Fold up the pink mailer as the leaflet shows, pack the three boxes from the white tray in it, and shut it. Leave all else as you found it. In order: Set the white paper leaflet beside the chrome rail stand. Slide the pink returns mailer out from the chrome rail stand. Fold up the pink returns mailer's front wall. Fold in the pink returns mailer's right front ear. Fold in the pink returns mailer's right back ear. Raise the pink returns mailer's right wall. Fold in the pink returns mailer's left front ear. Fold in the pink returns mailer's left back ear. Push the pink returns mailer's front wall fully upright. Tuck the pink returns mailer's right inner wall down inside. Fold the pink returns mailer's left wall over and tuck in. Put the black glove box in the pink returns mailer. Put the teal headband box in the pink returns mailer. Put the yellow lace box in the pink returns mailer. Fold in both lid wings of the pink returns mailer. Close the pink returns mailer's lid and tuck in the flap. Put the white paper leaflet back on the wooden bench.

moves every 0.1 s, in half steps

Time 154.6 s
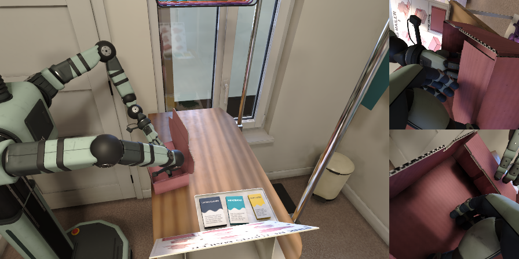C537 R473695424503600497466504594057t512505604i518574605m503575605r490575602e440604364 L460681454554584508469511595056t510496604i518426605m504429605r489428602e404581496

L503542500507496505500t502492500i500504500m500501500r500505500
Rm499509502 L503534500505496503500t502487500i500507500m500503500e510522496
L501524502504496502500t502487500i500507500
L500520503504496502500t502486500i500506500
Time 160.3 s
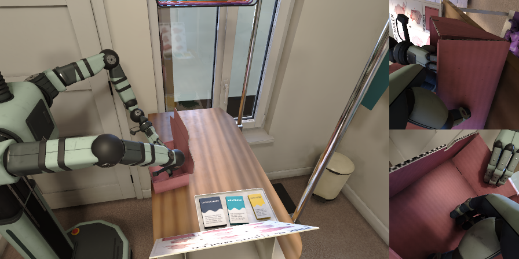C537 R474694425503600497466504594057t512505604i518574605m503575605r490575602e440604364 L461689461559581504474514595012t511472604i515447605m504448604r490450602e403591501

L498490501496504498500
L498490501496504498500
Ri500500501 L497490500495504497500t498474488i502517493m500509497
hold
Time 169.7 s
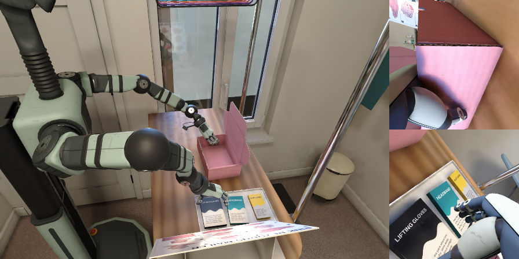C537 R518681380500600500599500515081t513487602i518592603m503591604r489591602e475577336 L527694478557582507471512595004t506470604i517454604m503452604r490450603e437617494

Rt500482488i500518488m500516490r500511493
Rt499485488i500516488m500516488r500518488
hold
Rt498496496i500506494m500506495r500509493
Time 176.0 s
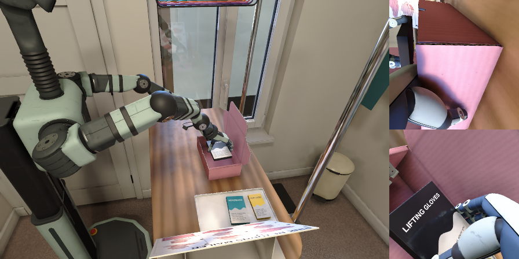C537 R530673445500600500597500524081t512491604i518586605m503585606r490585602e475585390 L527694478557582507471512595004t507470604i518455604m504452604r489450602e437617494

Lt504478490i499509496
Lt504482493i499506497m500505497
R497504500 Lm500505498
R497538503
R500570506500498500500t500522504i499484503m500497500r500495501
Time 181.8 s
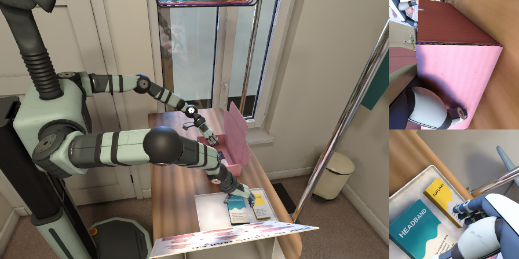C537 R544683382500600500600500506081t513492604i518586605m503586605r489586603e481584347 L527694478557582507471512595004t507470604i518454604m504452604r489450602e437617494

hold
hold
R498498501
R498496504
hold
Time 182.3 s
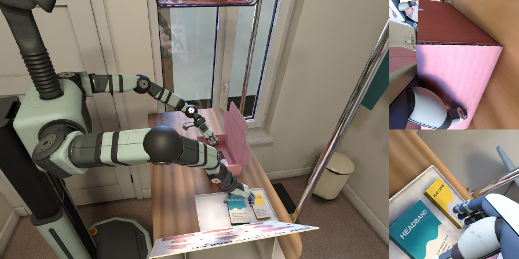C537 R544683382500600500600500506081t513492604i518586605m503586605r489586603e481584348 L527694478557582507471512595004t507470604i518454604m504452604r489450602e437617494

hold
hold
R497528503t500499500i500501500m500501500r500501500
R498556504
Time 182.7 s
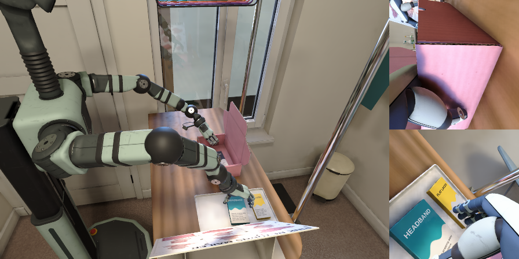C537 R543687383499600500600501506081t513492604i518587605m503587606r489587603e481586349 L527694478557582507471512595004t507470604i518454604m504452604r489450602e437617494

R498560501
R498544501t500501500i500499500m500499500r500499500
R497522500t500505501i500496500m500495500r500495500 Lt505482493
Rt500508501i500493500m500492500r500492500 Lt505479491i499508497m500508496r501504499
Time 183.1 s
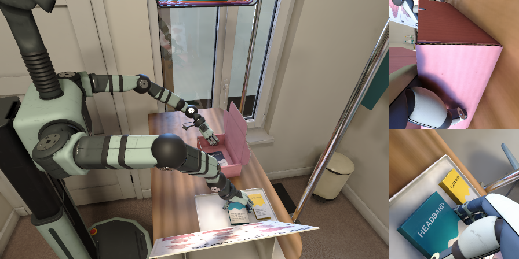C537 R544695383500600500600500506078t513494604i517582606m503585605r489584603e483593351 L527694478557582507471512595004t507470604i518454604m504452604r489450602e437617494

Rt500511500i500492499m500489500r500490500 Lt505482493i499507497m500507496
Rt500508500i500494499m500490500r500496500
Rt500494499i500506499m500495500r500501500
Rt500499500i500499500m500499500r501500500
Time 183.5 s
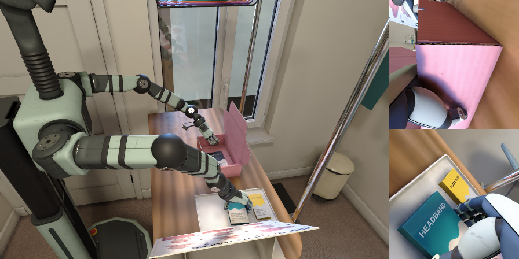C537 R544695383500600500600500506072t513495605i517581605m503578605r489580603e483593351 L527694478557582507471512595004t507470604i518454604m504452604r490450602e437617494

Rt500511502i500493500m500497500r500499500
Rt501523502i500485500m500493500r500498500
R497500500500502500500t501524501i500487500m500492500r500497500
Ri500486500m500491500
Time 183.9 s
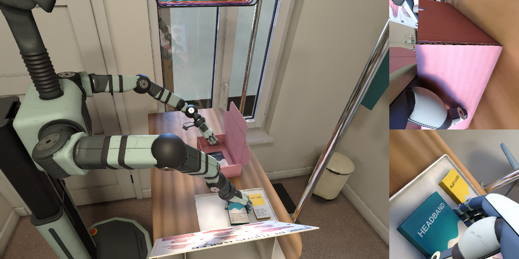C537 R544695383500600500600500506065t513500606i518577605m503578605r490579602e483593351 L527694478557582507471512595004t507470604i518454604m504452604r490450602e437617494

Rm500491500r500497500
Rt500520500i500486500r500497500
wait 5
R494466508
R492434518
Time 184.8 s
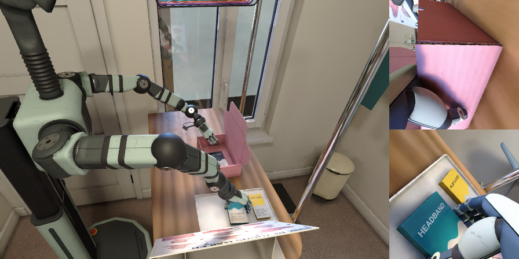C537 R543693383500600500600500505064t513500605i518577605m503577605r490578602e483591351 L527694478557582507471512595004t507470604i518454604m504452604r490450602e437617494

R493414532500496500500 Lt505480492i499508497
R488416545500492500500e488452508 Lt504482493i499507497m500506497
R486426557500492500500e490462516
R484442564500492500500
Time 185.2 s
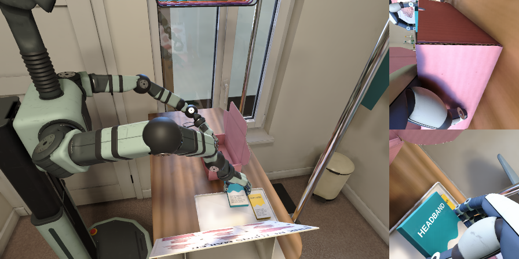C537 R541676392500600500600500510064t513500605i518576605m503577605r490578602e480580352 L527694478557582507471512595004t507470604i517454604m504452604r490450602e437617494

R482462571500492500500
R478478572500494500500
R473488576500494500500
R473492582500492500500
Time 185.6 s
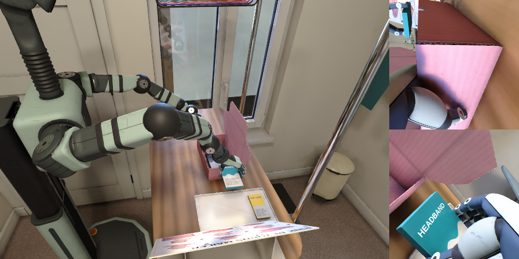C537 R538670405500600500599500514064t513500605i518576605m503577605r490578602e479577361 L527694478557582507471512595004t507470604i517454604m504452604r490450602e437617494

R474494586500492500500t499521500r500497500
R474496589500494500500
R477500599500494500500
R482506605500492500500
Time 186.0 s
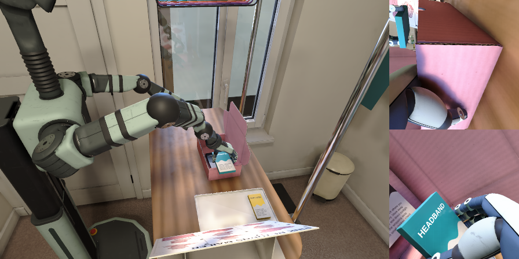C537 R532670427500600500598500520064t513500605i518576605m503577605r489577602e478578376 L527694478557582507471512595004t507470604i517454604m504452604r490450602e437617494

R487514617500492500500
R490516614500492500500
R493510572
R497502524
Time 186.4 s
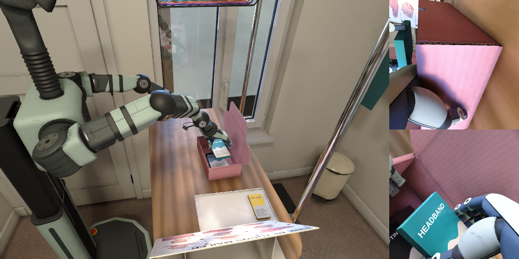C537 R530673449499600500597501525064t512500605i518576605m503577605r489577602e474586393 L527694479557582507471512595004t507470604i517454604m504452604r490450602e437617494

Lt505482493
hold
hold
hold
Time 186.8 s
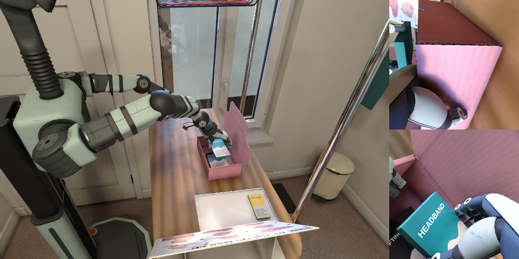C537 R530673449499600500597501525064t512500605i518576605m503577605r489577602e474586394 L527694478557582507471512595004t507470604i517454604m504452604r490450602e437617494

R499498496
R499498493
hold
hold
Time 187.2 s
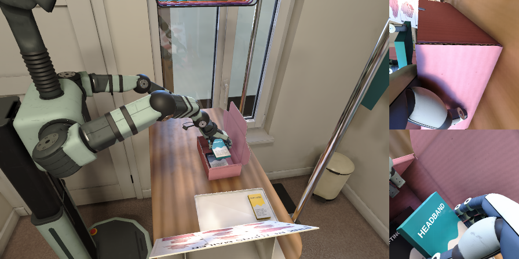C537 R530673449499600500597500525064t512500605i518576605m503577605r489577602e474586393 L527694478557582507471512595004t507470604i517454604m504452604r490450602e437617494

hold
R500530503
R500558506
R500564506
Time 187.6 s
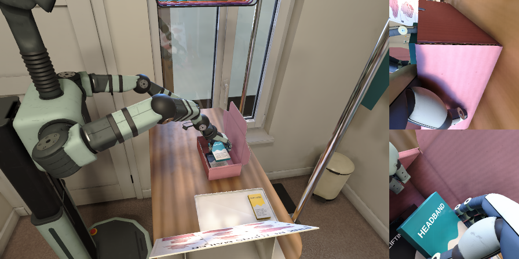C537 R530679450499600500597501525064t512500605i518576605m503577605r489577602e474591395 L527694478557582507471512595004t507470604i517454604m504452604r490450602e437617494

R501550504
R500540500
R499532498 Lt505479492i500509497m500507497r500504498
R497524497 Lt504482493i500507497m500506497
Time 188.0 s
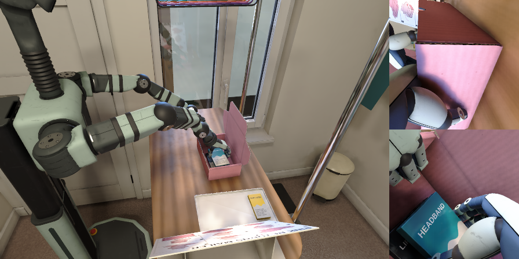C537 R531689450499600500597501525064t512500605i518576605m503577605r489577602e474599398 L527694478557582507471512595004t507470604i517454604m504452604r490450602e437617494

R497516497t500516501i499490501m500495500
R497506497t500505501i500497500m500498500r500499500 Lr500503499
R497502497t500499500i500501500m500501500r500501500
hold
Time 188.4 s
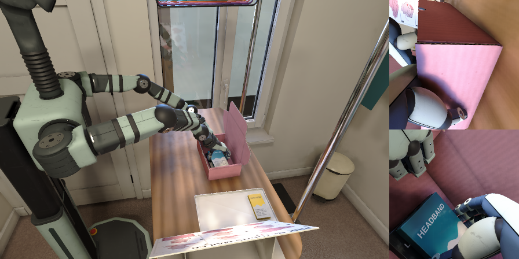C537 R531691450500600500597500525067t513498605i517577605m503577605r489578602e474601398 L527694478557582507471512595004t507470604i518454604m504452604r490450602e437617494

Ri500501500m500501500r500502500
Rt500500501i500501500m500501500
Rt500498500i500503500m500503500r500503500
Rt500497500i500504500m500504500r500504500
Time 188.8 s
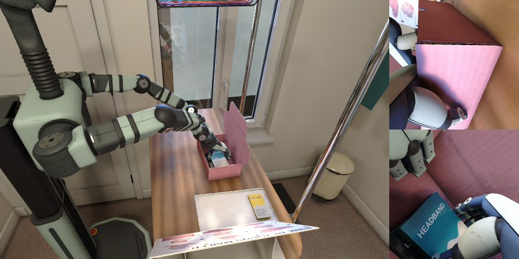C537 R531691450500600500597500525072t513496605i518580605m503580605r489580602e474601398 L527694478557582507471512595004t507470604i518454604m504452604r490450602e437617494

Ri500503500
Ri500503500m500503500r500503500
Rt500499500i500503500m500503500r500503500
hold
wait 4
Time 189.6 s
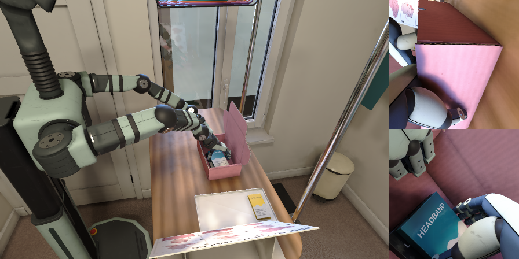C537 R531691450500600500597500525079t513494605i518585605m503585605r489585602e474601398 L527694478557582507471512595004t507470604i518454604m504452604r490450602e437617494

R499454496
R498410489e507440478
R500400457 Lt505480492i499508497r500504499
R498420425t500501500i500498500m500498500r500499500 Lt505482493i499507497
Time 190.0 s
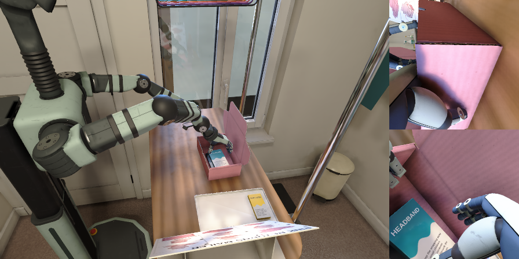C537 R531675445500600500597500525079t513494605i518585605m503585605r489585602e476589392 L527694478557582507471512595004t507470604i517454604m504452604r490450602e437617494

R498448409500502500500t500505500i500495500m500495500r500495500
R500474408500504500500i500495500
R504490410500504500500t500501500i500499500m500499500
R509496410500504500500t500507501i500496501m500498500
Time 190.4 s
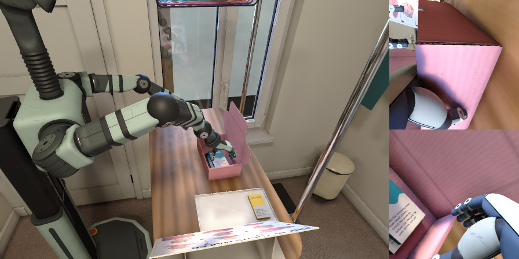C537 R532670428500600500597500523070t513498605i518580605m503580605r489581602e478578375 L527694478557582507471512595004t507470604i517454604m504452604r489450602e437617494

R520502401498506501500t500501500i500499500m500499500
R532508393498508501500t500504500i500497500m500498500
R540514394500508500500t500510500i500495500m500497500
R545518403500506500500t500498500i500501500m501500500
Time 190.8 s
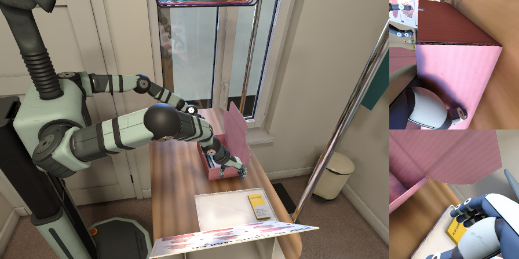C537 R540672403500600500598500517059t513505605i518576606m503578605r489580602e479577361 L527694478557582507471512595004t507470604i517454604m504452604r489450602e437617494

R550520420500504500500m500501500
R554520435500504500500e512540474
R561522448t500497499
R568526457500502500500
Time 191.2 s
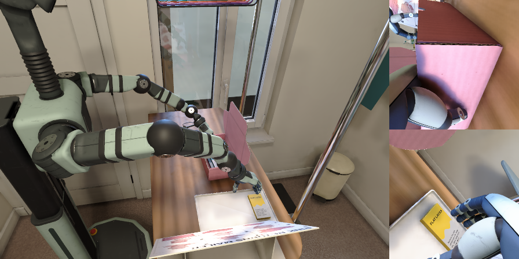C537 R553677390500600500599500515068t513499605i518579606m503580605r489580602e481584354 L527694478557582507471512595004t507470604i517454604m504452604r489450602e437617494

R577530470502502499500
R577530482502502499500
R546518492
hold
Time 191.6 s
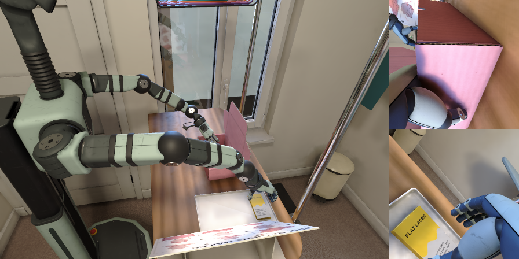C537 R566683386499600500599501514068t513499604i518579606m503580605r489580602e484597360 L527694478557582507471512595004t507470604i517454604m504452604r489450602e437617494

Lt504481493i500508497r501505498
Lt505478491i500510496m500507497
Lt505475489i500511495m500508497
Lt504482493i500507497m499506498r500504498
R497498503
